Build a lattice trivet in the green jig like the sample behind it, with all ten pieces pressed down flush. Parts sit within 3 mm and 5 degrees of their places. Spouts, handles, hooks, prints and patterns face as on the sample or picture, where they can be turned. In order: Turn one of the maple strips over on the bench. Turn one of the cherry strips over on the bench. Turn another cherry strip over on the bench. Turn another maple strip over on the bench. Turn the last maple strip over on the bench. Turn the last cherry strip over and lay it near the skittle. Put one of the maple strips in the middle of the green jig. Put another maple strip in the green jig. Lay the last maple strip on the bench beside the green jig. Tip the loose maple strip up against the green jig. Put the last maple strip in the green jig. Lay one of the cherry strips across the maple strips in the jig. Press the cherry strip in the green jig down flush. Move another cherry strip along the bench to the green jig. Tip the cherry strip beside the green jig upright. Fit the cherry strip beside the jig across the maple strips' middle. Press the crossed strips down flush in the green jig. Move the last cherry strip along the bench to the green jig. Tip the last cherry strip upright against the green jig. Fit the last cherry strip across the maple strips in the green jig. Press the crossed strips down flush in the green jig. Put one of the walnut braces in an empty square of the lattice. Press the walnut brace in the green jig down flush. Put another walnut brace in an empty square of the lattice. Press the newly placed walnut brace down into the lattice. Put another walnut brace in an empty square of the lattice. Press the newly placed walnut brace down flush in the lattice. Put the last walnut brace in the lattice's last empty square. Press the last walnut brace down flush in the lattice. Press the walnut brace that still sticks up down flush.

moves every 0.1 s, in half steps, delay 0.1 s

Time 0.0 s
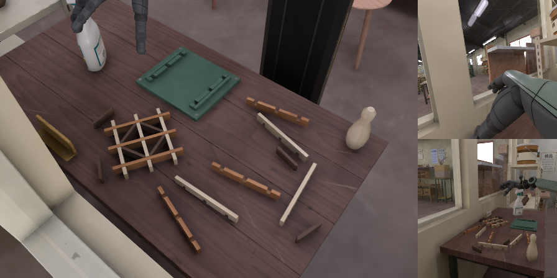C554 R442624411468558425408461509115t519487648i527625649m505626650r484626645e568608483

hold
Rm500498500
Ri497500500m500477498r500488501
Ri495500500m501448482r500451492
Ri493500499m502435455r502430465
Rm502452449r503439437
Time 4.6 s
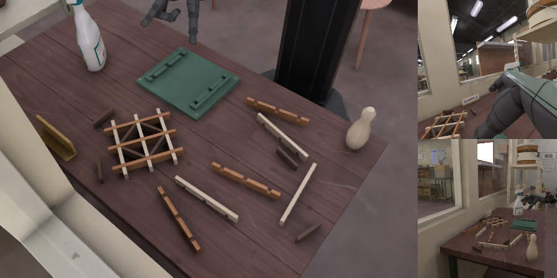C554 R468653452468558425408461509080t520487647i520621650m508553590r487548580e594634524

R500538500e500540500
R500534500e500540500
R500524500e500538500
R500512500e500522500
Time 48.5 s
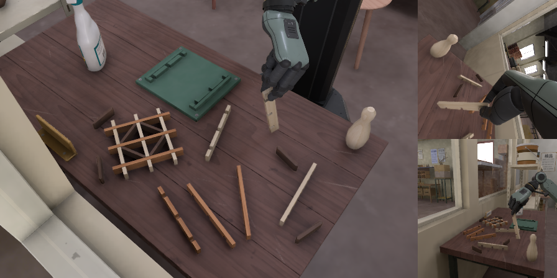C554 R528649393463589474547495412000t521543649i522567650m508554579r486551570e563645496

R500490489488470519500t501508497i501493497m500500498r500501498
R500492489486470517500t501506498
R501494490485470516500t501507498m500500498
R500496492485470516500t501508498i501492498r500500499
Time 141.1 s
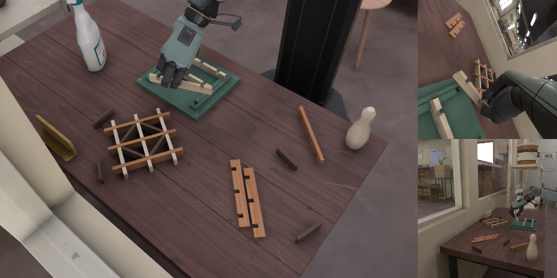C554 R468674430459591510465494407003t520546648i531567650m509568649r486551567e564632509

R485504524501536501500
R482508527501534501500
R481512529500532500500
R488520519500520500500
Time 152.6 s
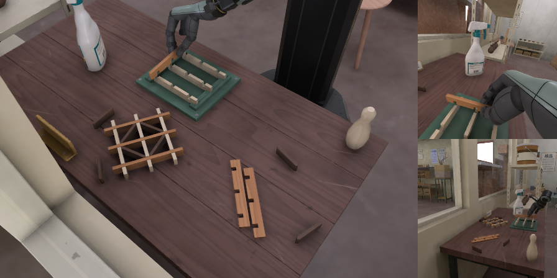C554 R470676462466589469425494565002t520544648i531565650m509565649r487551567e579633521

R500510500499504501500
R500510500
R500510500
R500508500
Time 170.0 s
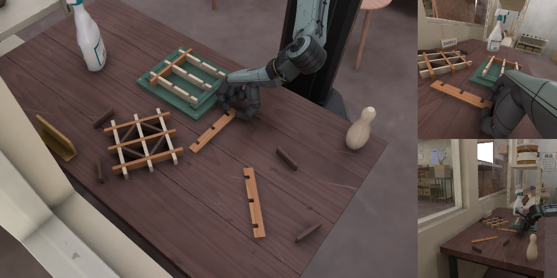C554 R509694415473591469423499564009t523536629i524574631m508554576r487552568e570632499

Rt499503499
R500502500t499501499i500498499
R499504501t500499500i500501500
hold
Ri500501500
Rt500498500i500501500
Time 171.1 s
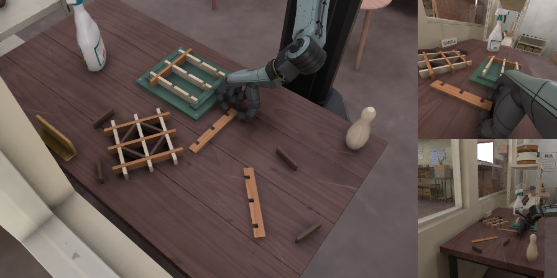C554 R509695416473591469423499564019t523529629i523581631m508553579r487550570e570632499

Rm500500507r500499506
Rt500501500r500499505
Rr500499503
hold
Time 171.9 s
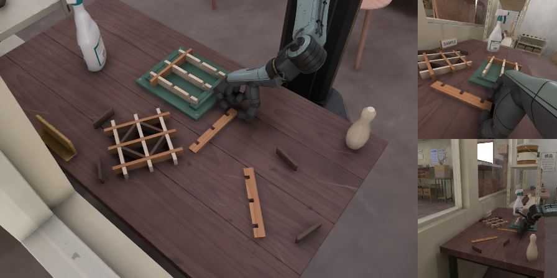C554 R509693416473591469423499564019t522530629i523583631m508553589r487548579e570632500

R500460500503492500500
R499468499503484497500
R496482499506472494500
R496490499508466494500
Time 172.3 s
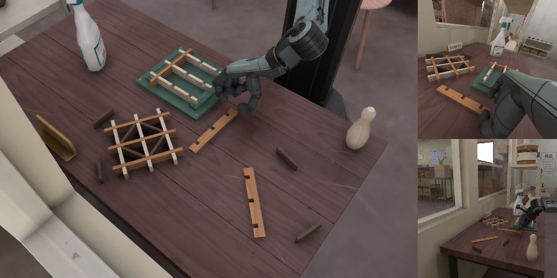C554 R509686415477592469417498556019t522530629i523583631m508553590r487548579e571632502

R497492497510464496500
R497492497510464496500
R497494497510464496500
R497494497508466497500
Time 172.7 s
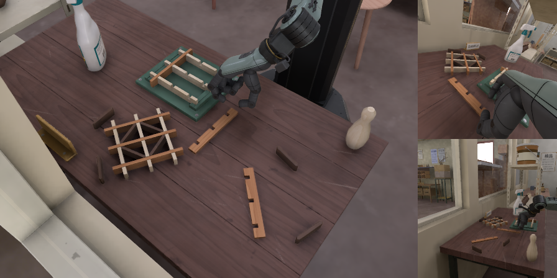C554 R509684415490595472405499531019t522530629i523583631m508553590r487548579e571633507

R497494497510466498500
R499494496510464498500
R499492496508464500500
R499494496510466501500
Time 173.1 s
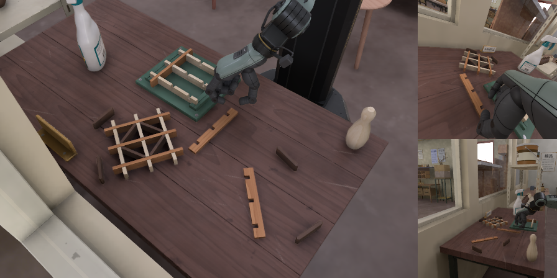C554 R509683414498597478400499503019t522530629i523583631m508553590r487548579e572633510

R498494493510466501500
R498494493510464501500
R498494493510464501500
R500496494510466501500
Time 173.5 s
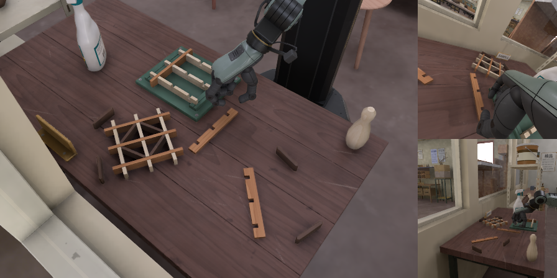C554 R509682413502599486403499476019t522530629i523583631m508553590r487548579e572633511

R498496493510466504500
R498496493509466506500
R500494492509464506500
R500496494510464504500
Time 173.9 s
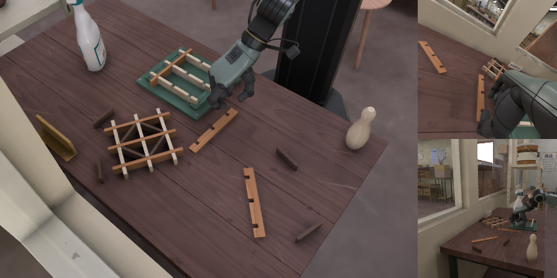C554 R508681412502600494413499451019t522530629i523583631m508553590r487548579e571633511

R500496494509466506500
R501498493507466507500
R501498493507464507500
R500498494507464507500
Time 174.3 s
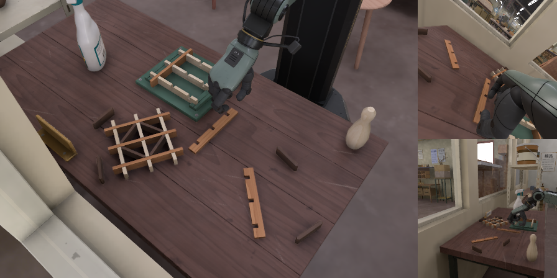C554 R508680411497600501429499429019t522530629i523583631m508553590r487548579e570633510

R501498493507466507500
R501498493506466508500
R500498494506464508500
R500498494504464507500
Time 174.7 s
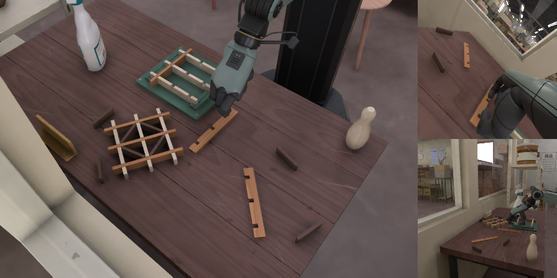C554 R508680410490599505451499413019t522530629i523583631m508553590r487548579e569633509

R501498493503466508500
R501498493503466511500
R501498496503466511500
R501498496502464510500
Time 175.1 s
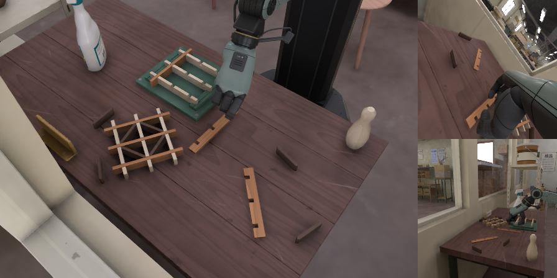C554 R508679408481598504476499403019t522530629i523583631m508553590r487548579e568633508

R500498494502464510500
R500500494502466510500
R501500496500466508500
R503500497499464510500
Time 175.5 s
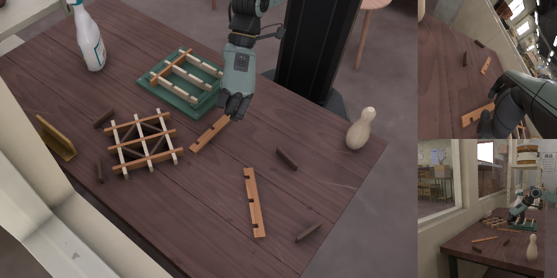C554 R508679407473596499503500400019t522530629i523583631m508553590r487548579e567632507

R500498497499464510500
R500498497499466510500
R500500497499466510500
R499500496496464510500
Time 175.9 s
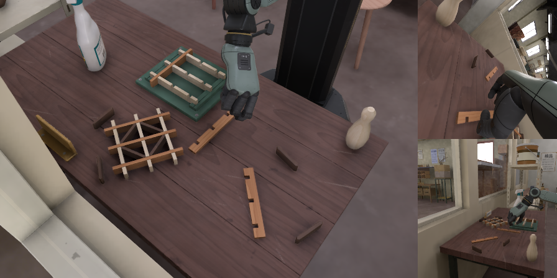C554 R508678406467594489530500405019t522530629i523583631m508553590r487548579e566632507

R499498496494464509500
R500498497494466509500
R499500499496466510500
R500500497494464509500
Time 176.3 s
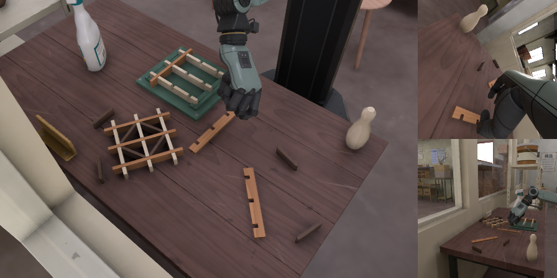C554 R508678404465591476555499416019t522530629i523583631m508553590r487548579e564632505

R499498496494466506500
R497500497496478504500
hold
hold
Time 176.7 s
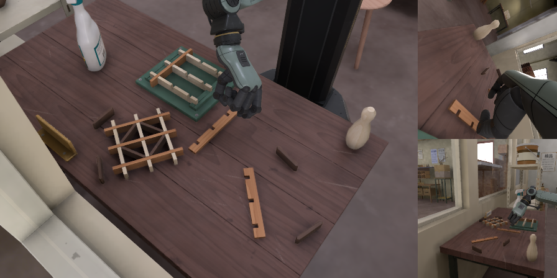C554 R507678403467588466571500430019t522530629i523583631m508553590r487548579e561631503

hold
R499498496499490501500
R498498490497480503500
R498498493497486503500
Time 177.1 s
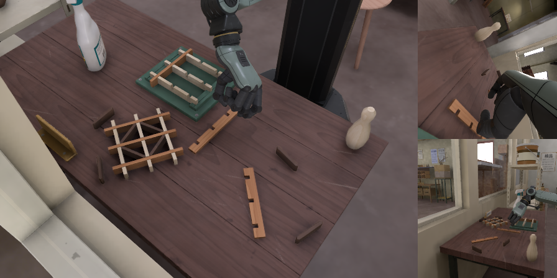C554 R507677403468587463575500433019t522530629i523583631m508553590r487548579e560631503

hold
hold
hold
hold
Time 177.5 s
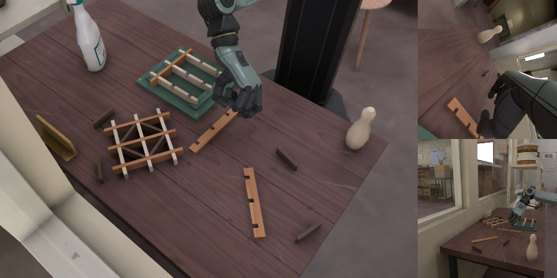C554 R507677402468587461577500436019t522530629i523583631m508553590r487548579e559631501

R499500499t516508503i499510503m499500506r500500502
Rt543529500i500540509m498513538r500499519
Rt556551487i502570498m497564560r496530556
Rt544567469i511572484m498616534r492591556
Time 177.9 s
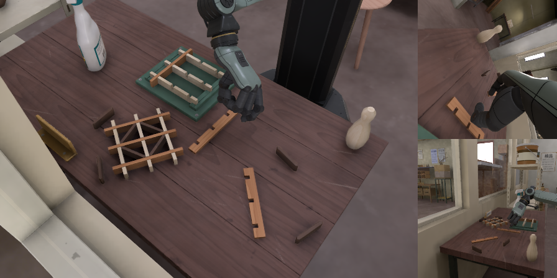C554 R507677402468587461577500436018t551545633i521608639m507556614r487546591e559631501

Rt507569459i510548477m500616493r492617522
Rt489549467i509517488m501571472r495597481
Rt491522482i504506494m501516489r499535483
Rt494502500i498490511m500491507r500507493
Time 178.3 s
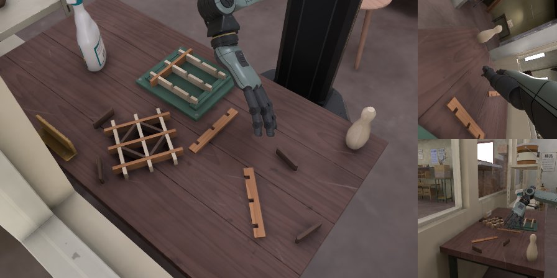C554 R507677402468587461577500436034t575621589i533668620m506680626r478666625e559631501

Rt496482513i490456529m499445525r501470517
Rt485465518i488416534m500395502r504419514
Rt472451511i494410520m502391458r508390475
Rt462451497i500432502m503431446r507414444
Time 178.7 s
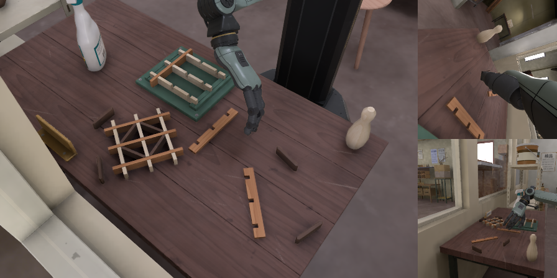C554 R507677402468587461577500436000t563599604i522610653m505596646r480610643e559631501

Rt472466493r505463444
Rt484482494m501496489
Rt492496493i500495499m500499493r500500491
R500502500t497498497i500496499m500500494r500500497
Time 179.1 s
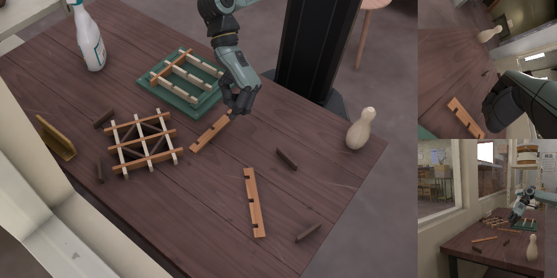C554 R507677402468587461577500436000t531556600i523562650m508552595r487548582e559631501

R500510500t498498499i500495499r500500498
R500520500t498498499i501496499m500500498
R501532501
R501540501
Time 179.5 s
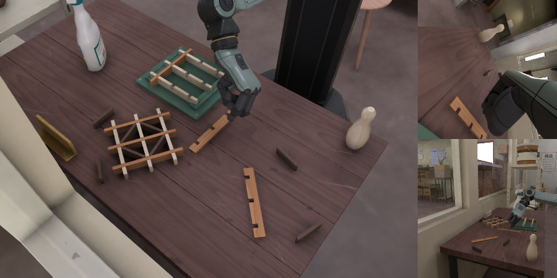C554 R507680402468587461577500436000t528554597i523558649m508553590r487548580e559631501

R499542501
R497538503
R496526504
R494512506
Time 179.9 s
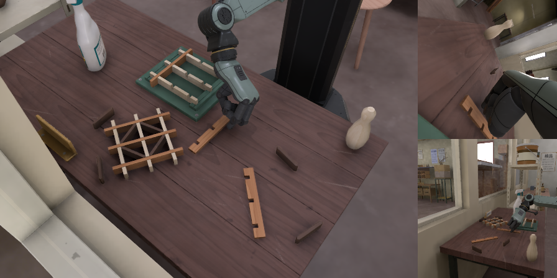C554 R507689402469587461577500436000t527553596i523558649m508552590r487548580e559631501

R490504507
R489504511
R487504513
R487504513i500498499
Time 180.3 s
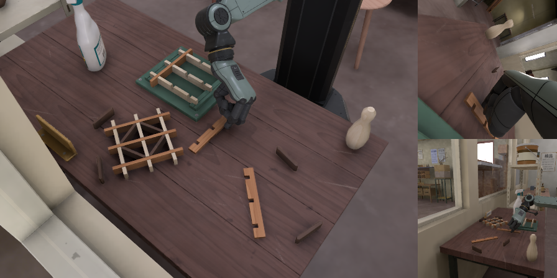C554 R505690404468586461577499436000t527553596i523559650m508552590r487548580e558631502

R486504511
R486504514i500497499
R486502514i499500500
R487504513i500499500
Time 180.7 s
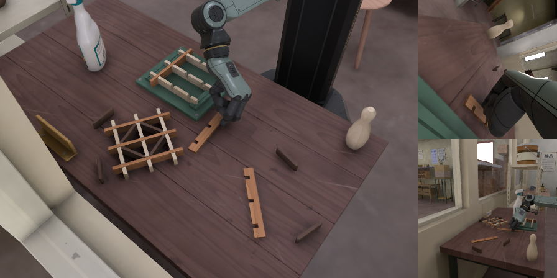C554 R502690407468586461577499436000t527553596i523559649m508552590r487548580e557631502

R489502511i500497499
R487504513
R486502511i500495498
R486502511i500496499
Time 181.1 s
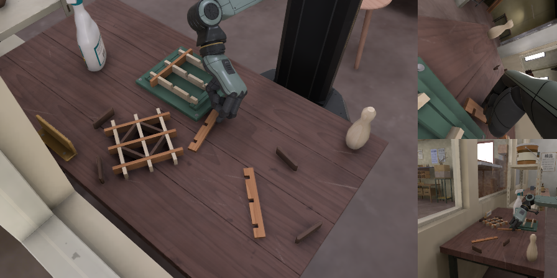C554 R500690409469587461577499436000t527553596i523559649m508552590r487548580e557631503

R487502513
R487502513i500497499
Ri500498499
R494500503
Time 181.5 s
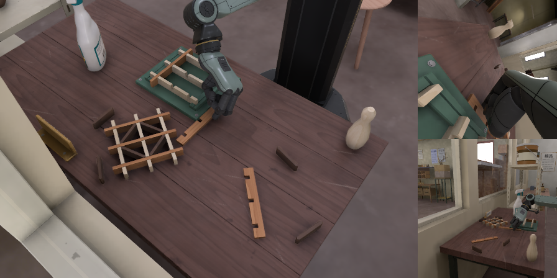C554 R497690412469587461577499437000t527553596i523558649m508552590r487548580e556630503

R496498501
R496496501i500498499
R494494503
R494492503
R494492503i500496499
